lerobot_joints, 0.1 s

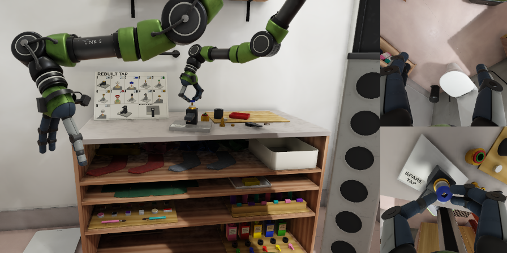R joints 1 26 64 30 -82 105, 633 -196 135, -7 -14 -99, -31 -94 15, 22, tips 0 -20 129, 12 19 130, -12 19 130. L joints 41 32 52 -27 -114 -45, 443 593 129, 0 0 -100, -100 0 0, 126, tips 0 75 145, 12 -74 147, -12 -74 147. Torso joints 782. Base. Camera -142 906 344, 56 -79 -24, -81 -58 1
{"right_j1.pos": 1.3, "right_j2.pos": 26.5, "right_j3.pos": 63.6, "right_j4.pos": 30.5, "right_j5.pos": -82.2, "right_j6.pos": 105.2, "right_grip.pos": 17, "right_thumb_x.pos": 0.0, "right_thumb_y.pos": -19.7, "right_thumb_z.pos": 128.7, "right_index_x.pos": 11.5, "right_index_y.pos": 18.9, "right_index_z.pos": 130.3, "right_middle_x.pos": -11.5, "right_middle_y.pos": 19.3, "right_middle_z.pos": 130.5, "left_j1.pos": 40.8, "left_j2.pos": 32.3, "left_j3.pos": 51.7, "left_j4.pos": -27.2, "left_j5.pos": -113.8, "left_j6.pos": -45.3, "left_grip.pos": 100, "left_thumb_x.pos": 0.0, "left_thumb_y.pos": 75.2, "left_thumb_z.pos": 145.4, "left_index_x.pos": 11.5, "left_index_y.pos": -74.1, "left_index_z.pos": 146.5, "left_middle_x.pos": -11.5, "left_middle_y.pos": -74.1, "left_middle_z.pos": 146.5, "t1.pos": 781.9, "forward.pos": 0.0, "left.pos": 0.0, "turn_left.pos": 0.0}

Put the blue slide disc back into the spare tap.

{"right_j1.pos": 1.1, "right_j2.pos": 26.3, "right_j3.pos": 63.3, "right_j4.pos": 30.1, "right_j5.pos": -81.3, "right_j6.pos": 104.9, "right_grip.pos": 6, "right_thumb_x.pos": 0.0, "right_thumb_y.pos": -16.0, "right_thumb_z.pos": 127.3, "right_index_x.pos": 11.5, "right_index_y.pos": 15.8, "right_index_z.pos": 128.8, "right_middle_x.pos": -11.5, "right_middle_y.pos": 15.2, "right_middle_z.pos": 128.8, "left_j1.pos": 40.8, "left_j2.pos": 32.3, "left_j3.pos": 51.6, "left_j4.pos": -27.2, "left_j5.pos": -113.8, "left_j6.pos": -45.3, "left_grip.pos": 100, "left_thumb_x.pos": 0.0, "left_thumb_y.pos": 75.2, "left_thumb_z.pos": 145.4, "left_index_x.pos": 11.5, "left_index_y.pos": -74.1, "left_index_z.pos": 146.5, "left_middle_x.pos": -11.5, "left_middle_y.pos": -74.1, "left_middle_z.pos": 146.5, "t1.pos": 782.0, "forward.pos": -0.2, "left.pos": 0.1, "turn_left.pos": 0.0}
